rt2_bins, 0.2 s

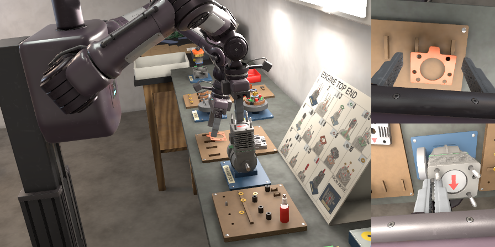R 478 36 167, 1 0 -100, 1 -100 0, 4. L 420 271 40, -29 0 -96, 1 100 -1, 88. Base. Camera 278 -1108 630, 3 93 -38, 99 -8 -11

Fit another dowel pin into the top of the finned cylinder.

0 128 128 124 128 128 128 255 128 128 128 128 128 128 52 128 128 128
